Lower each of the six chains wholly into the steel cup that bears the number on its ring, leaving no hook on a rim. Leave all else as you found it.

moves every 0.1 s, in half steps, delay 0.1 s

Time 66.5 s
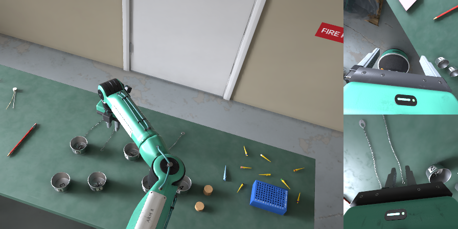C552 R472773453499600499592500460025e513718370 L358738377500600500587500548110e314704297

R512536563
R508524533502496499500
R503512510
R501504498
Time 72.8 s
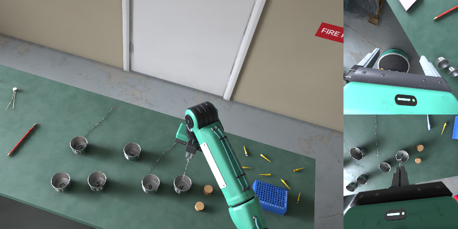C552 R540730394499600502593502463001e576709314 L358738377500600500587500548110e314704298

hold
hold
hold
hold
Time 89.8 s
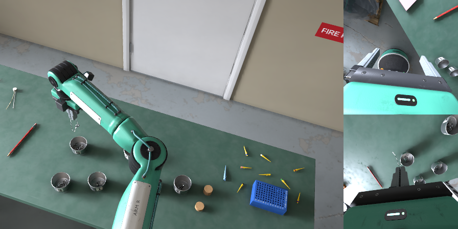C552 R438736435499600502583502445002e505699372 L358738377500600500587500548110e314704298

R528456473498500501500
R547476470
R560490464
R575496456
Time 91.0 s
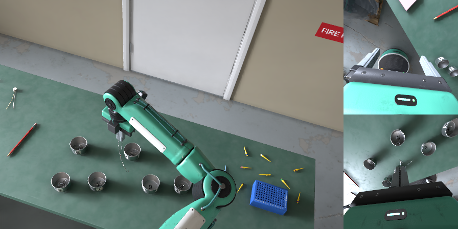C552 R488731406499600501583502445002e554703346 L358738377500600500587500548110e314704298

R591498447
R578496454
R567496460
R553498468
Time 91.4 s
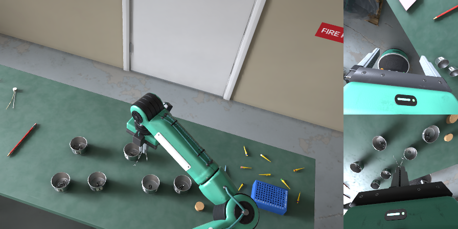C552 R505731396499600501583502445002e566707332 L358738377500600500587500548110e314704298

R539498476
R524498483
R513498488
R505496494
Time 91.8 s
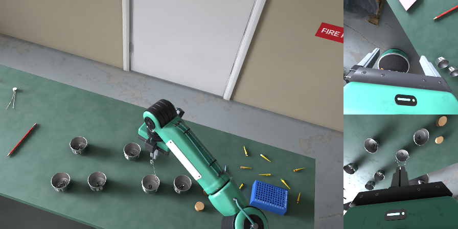C552 R512731392499600501583502445002e570708327 L358738377500600500587500548110e314704298

R501496498
hold
hold
hold
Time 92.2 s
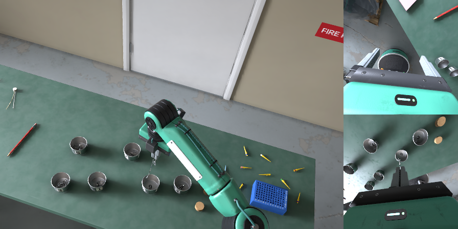C552 R512731392499600501583501445002e570708327 L358738377500600500587500548110e314704298

hold
hold
hold
hold
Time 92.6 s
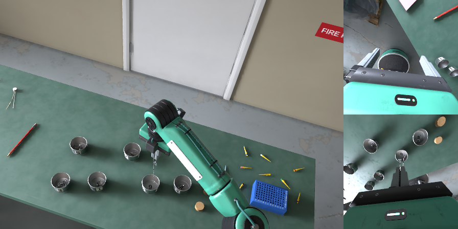C552 R512731392499600501583501445002e570708327 L358738377500600500587500548110e314704298

hold
hold
hold
hold
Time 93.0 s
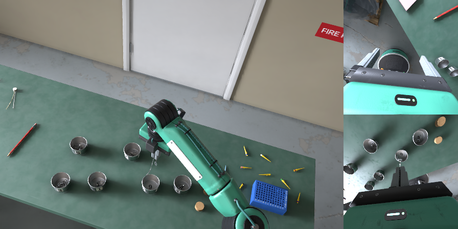C552 R512731392499600501583501445002e570708327 L358738377500600500587500548110e314704298

hold
hold
hold
hold
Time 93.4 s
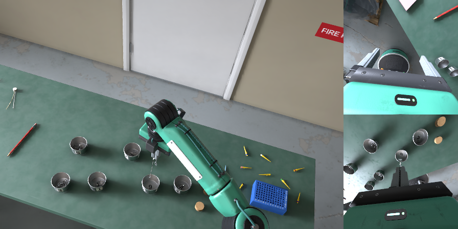C552 R512731392499600501583501445002e570708327 L358738377500600500587500548110e314704298

hold
hold
hold
hold
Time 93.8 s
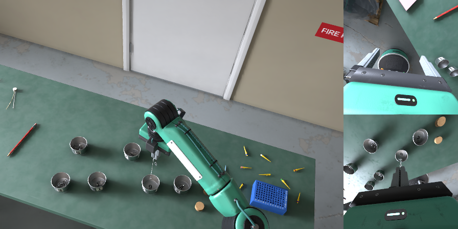C552 R512731392499600501583501445002e570708327 L358738377500600500587500548110e314704298

hold
hold
hold
hold
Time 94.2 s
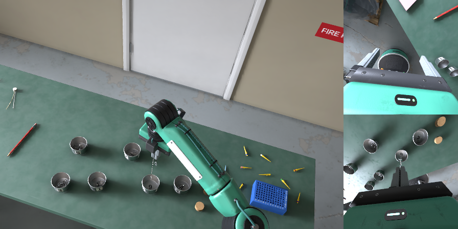C552 R512731392499600501583501445002e570708327 L358738377500600500587500548110e314704298

hold
hold
hold
hold
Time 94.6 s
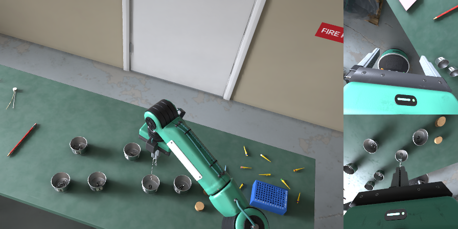C552 R512731392499600501583501445002e570708327 L358738377500600500587500548110e314704298

hold
R499516496
R499536496
R497562490
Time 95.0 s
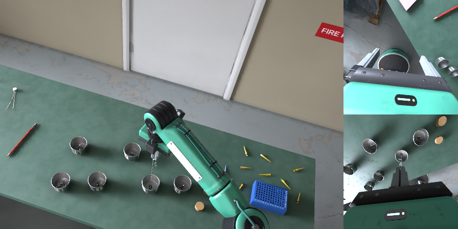C552 R512735392499600501583501445002e570708326 L358738377500600500587500548110e314704298

R492582486
R488594481
R488594481500500500500
R492594486
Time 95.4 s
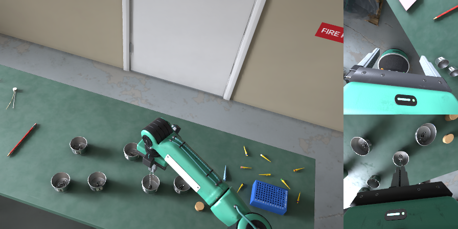C552 R510754389499600500583501445002e573710322 L358738377500600500587500548110e314704298

R498590494499500498500
R501578498
R502562499
R499542498
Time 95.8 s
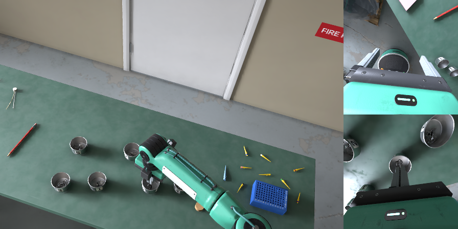C552 R510772389500600500583500445002e573710322 L358738377500600500587500548110e314704298

R499524498500500500512
R499510498
hold
hold
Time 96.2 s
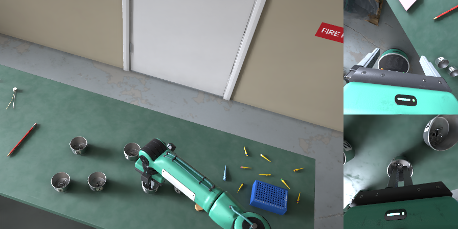C552 R510775389500600500583500445014e572710322 L358738377500600500587500548110e314704298

hold
hold
hold
R499476498
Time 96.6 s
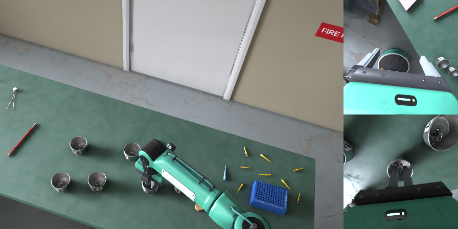C552 R510775389500600500583500445014e572710322 L358738377500600500587500548110e314704298

R499452498
R499424498
R499406496500500500540
R498398499500500500540
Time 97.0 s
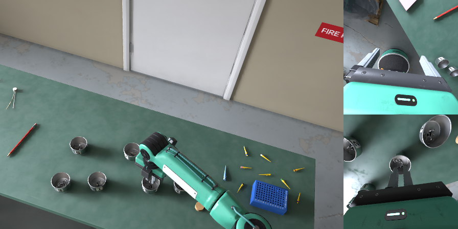C552 R510761389500600500583500445021e573710321 L358738377500600500587500548110e314704298

R498400499500500500540
R499418498500500500540
R499442498500500500540
R499468498500500500529
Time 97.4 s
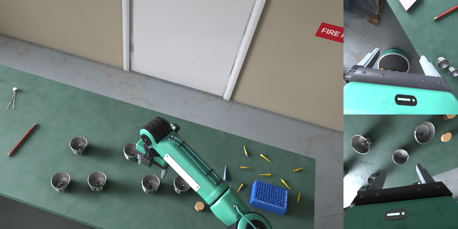C552 R510744389500600500583500445101e572709323 L358738377500600500587500548110e314704298

hold
hold
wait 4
R498498499
hold
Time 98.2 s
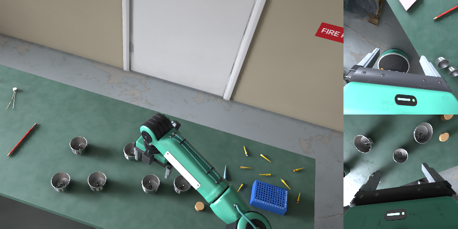C552 R510743389500600500583500445110e571709324 L358738377500600500587500548110e314704298

hold
hold
hold
hold
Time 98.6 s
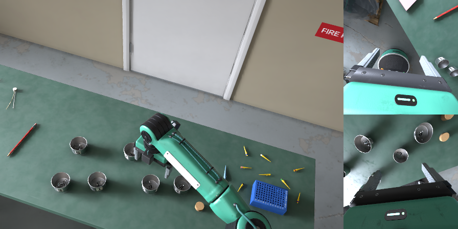C552 R510743389500600500583500445110e571709324 L358738377500600500587500548110e314704298

R499498496
hold
hold
hold
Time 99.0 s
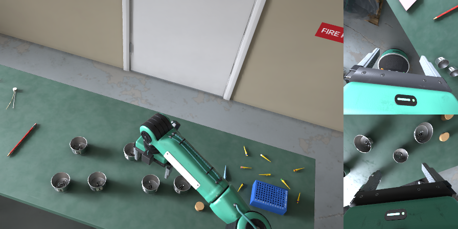C552 R510743389500600500583500445110e571709324 L358738377500600500587500548110e314704298

done
